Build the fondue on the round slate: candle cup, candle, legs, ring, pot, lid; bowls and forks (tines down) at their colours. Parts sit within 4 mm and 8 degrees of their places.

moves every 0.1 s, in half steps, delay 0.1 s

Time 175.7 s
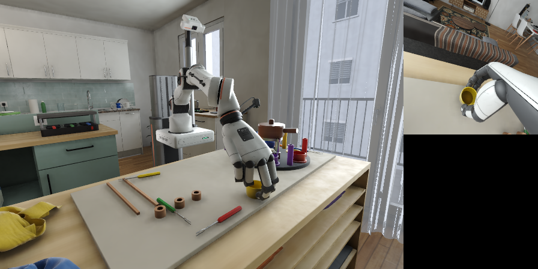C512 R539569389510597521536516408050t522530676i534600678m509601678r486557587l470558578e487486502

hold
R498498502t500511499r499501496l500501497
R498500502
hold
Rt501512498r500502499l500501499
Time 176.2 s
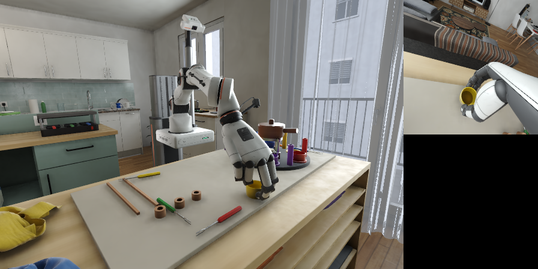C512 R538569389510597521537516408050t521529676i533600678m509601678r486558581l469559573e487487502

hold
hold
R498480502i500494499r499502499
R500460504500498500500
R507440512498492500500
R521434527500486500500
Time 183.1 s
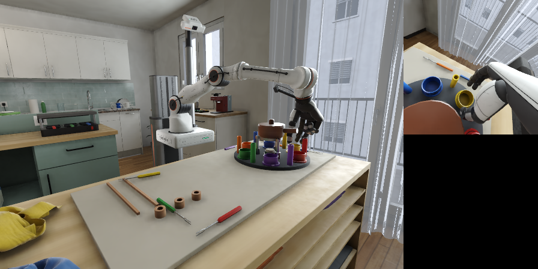C512 R609558483478598503579516560069t521521677i533611678m509611678r486558592l469556584e524483527

R494450530498498494500t500512500i500488500m500488500
R491442556498498492500t500511500i500488500m500488500
R488448581498496492500t500510500i500488500m500488500
R485462595499496490500t500510500i500494500m500494500
R484480605499494488500t500505500i500494500m500494500
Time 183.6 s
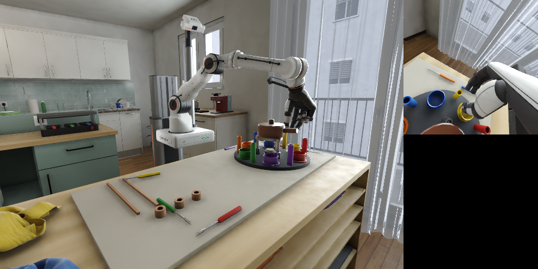C512 R608547497484599501578512561032t521538677i533592678m509592678r486557594l470555585e518467535

R484500611499494486500t500504500
R484528605499494486500t500501499i500498499m500498499
R485562585499496488500t501506499i500497499m500497499r500500498l500501498
R489580553501496490500t500501500i500499500m500499500r500499500l501500500
R493576526t500504500i500498500m500498500r500500499l500500499
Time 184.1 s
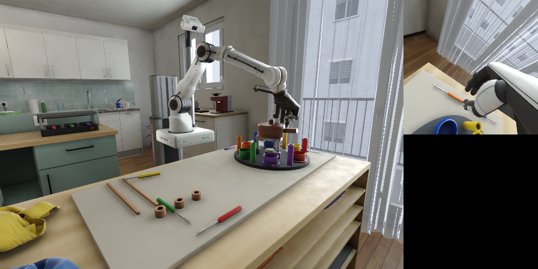C512 R606555523496600497576505565020t522545676i533587677m509587677r486557593l470556584e508449551

R493560510502498496500t500499500i500501500m500501500r500500501l500500501
R496542504500498496500i500501500m500501500
R496526502
hold
hold
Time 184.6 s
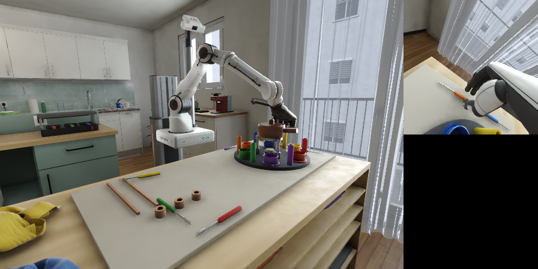C512 R605568525499600498575502566021t522545676i533587678m509588678r486557594l469556585e511451550

hold
hold
R496512502500504498500t500503500i500496500m500496500
R496524504500506498500t500504500
R496526502i500496500m500495500
R496516500500502500500t500503500i500496500m500495500
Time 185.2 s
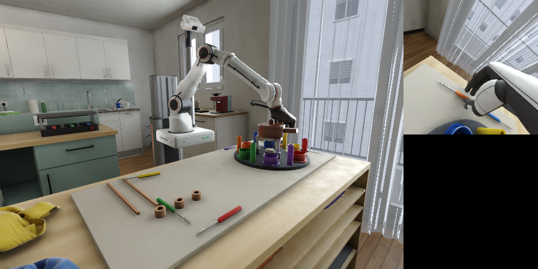C512 R605570525499600498577502564016t522547676i533585678m509585678r486557594l469556585e511452550

R496508500t500503500i500496500m500495500
Ri500495500m500495500
Rt499503500i500495500m500501500
Rt499503500i500495500m500502500
Rt500503500i500495500
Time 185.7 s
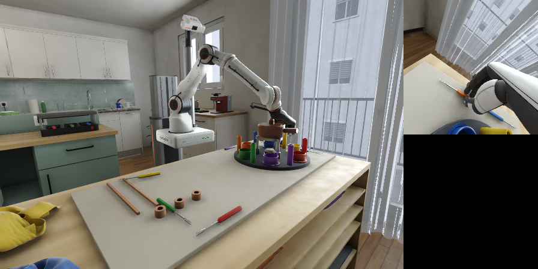C512 R605573525499600498577502564006t522552676i534578678m509579678r486557594l469556585e512452549

Rt500501500i500499500m500499500
Rt501504498i499498498m500496499r500500497l501500498
Rt501505498i499498498r500500496l501501496
Rt500506498i499496498m499496499r500500496
Ri499496499r500500496l501501496
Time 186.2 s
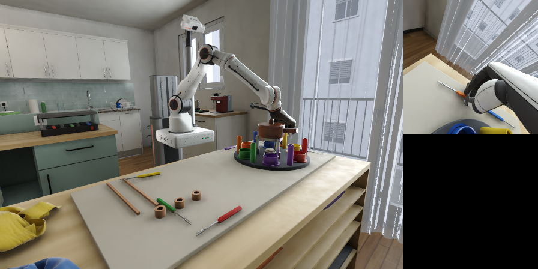C512 R605573525499600498577502564003t522553676i534577678m509578677r486557591l470556583e512452549

R496498504r500500496l501501497
R489500517t501505499m500498499r500501496l501501497
R484502533r500501496l500501497
R482502539
R482502535i500498500r500501497l500501497
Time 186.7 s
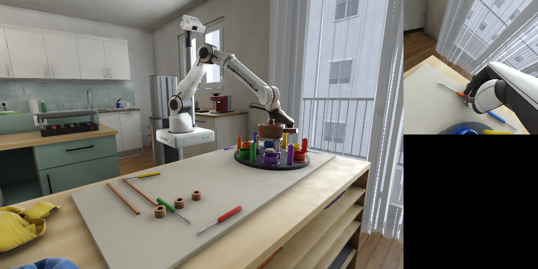C512 R604573528499600498577502564002t521553676i533575678m509577677r486558586l470558577e511451551

R487502521
Rr499502498
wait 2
Rt501503500i500499500m500499500
R496500502t500501500i499500500m500499500r501499500
Rt500499500i500501500m500501500
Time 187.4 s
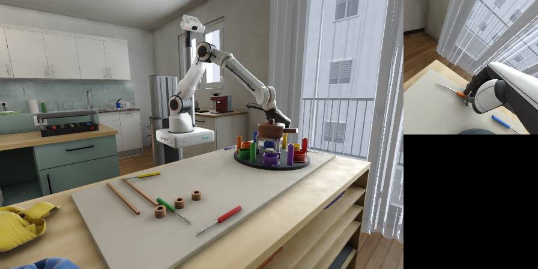C512 R602573533499600498577502564003t520552677i533575678m509578677r485560582l469559574e509449553

Rt500498500i500502500m500502500
Rt500498500i500503500m500503500
R498498502t500497500i500504500m500504500
R498484502t501492500i501514501m500507500r499499503l500499502
R498464498t501492500i501515500m500507500r499499506
R505448488t501496500i500508500r500499505l501496505
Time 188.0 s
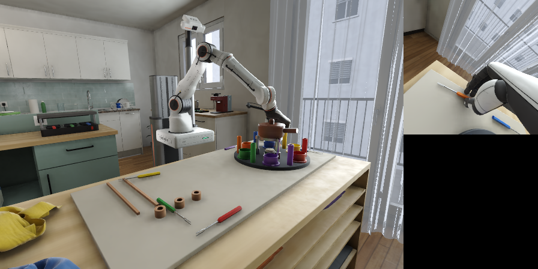C512 R602572534499600498577502564013t520548677i533581678m509583677r486558583l469559575e509448554

R515442473t500501500i500501500l501497505
R535444448i500498500r500500503l501498505
R550450425i500498500
R561460409500502500500r500500503l501500503
R563474407r500500503l500500502
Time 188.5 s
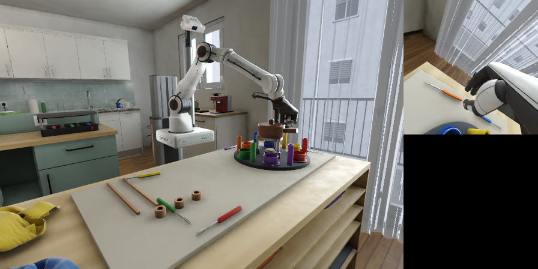C512 R609558523499600498577502564022t521545677i534588678m509588677r486558590l470555582e510450551

R557500413r500500503l500500502
R548528426500502498500l500501501
R531548452
R515552475
R504542494
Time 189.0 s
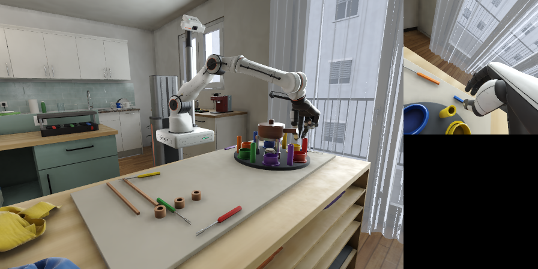C512 R623561502498600499578502563021t521545677i534588678m509588677r486558593l470555584e522469537

R500530500
R498516502
hold
hold
R498496500
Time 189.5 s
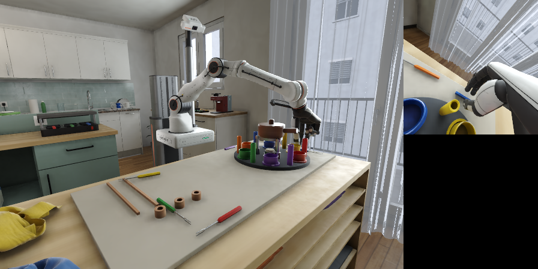C512 R624568501499600499578501563021t521545677i534588678m509588677r486558593l470556584e524472536

R498500500t501503500i500497500m500498501
R498510500t501505500i500495500m500496501
R498520500500498500500i500494500m500496500
R498520500t500504500i500494500m500494500
R498514500t500504500i500494500m500494500
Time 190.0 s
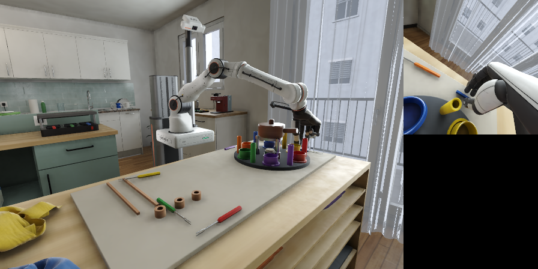C512 R624571501499600499577502563012t522550677i534582678m509584678r486558593l470556584e524473536

R496508502t500504500i500494500m500495500
Rt500504500m500494500
Rt500504500i500500499m500500499
Rt500501499i500498499m500499499
Rt500505498i499496498m500498498r500500498l500500499
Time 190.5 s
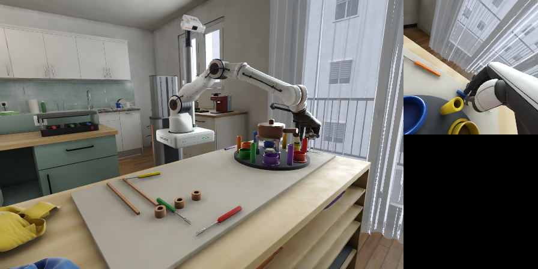C512 R624572501499600499577501563003t522554677i534578678m509578678r486558593l470556584e525473535

Rt500505498i499494499m500496499r500500496l501500496
Ri499495499r500500496
Rr500500496l501501496
Rm500498499r500500496l501501496
Rr500500496
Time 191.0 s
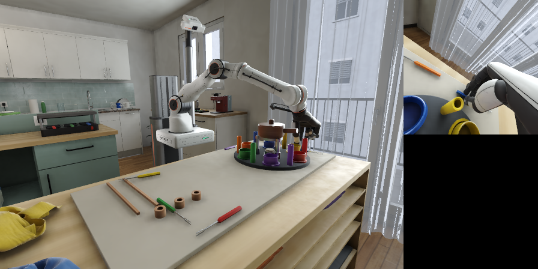C512 R624572501499600499577501563001t522554676i534576678m509577678r486558588l470556579e525473535

R500500498r500501496l500501497
R515502489
R531502478i499497499r499501497l500501498
R546502468
R550502467r499502498l500501498
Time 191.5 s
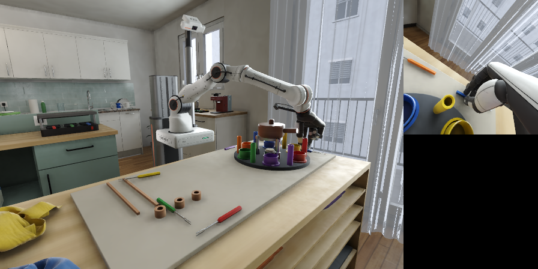C512 R629572498499600499577502563001t522554676i534575678m509577678r486558583l470558575e527478534

R546502470
R533502478
R519502487
R506502494
hold
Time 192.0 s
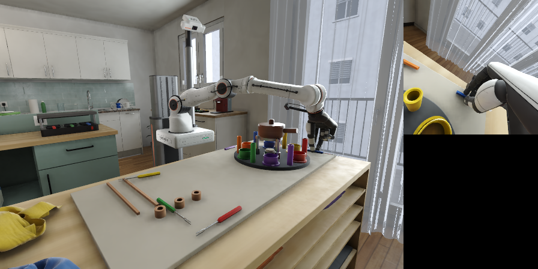C512 R638572492499600499577502563001t522554676i534575678m509577678r486560582l469559574e534499529

hold
Rt500503499i500499499m500499499
R498500498t499500500i500499500m500499500
Rt500499500i500501500m500501500
Rt500498500i500502500m500502500
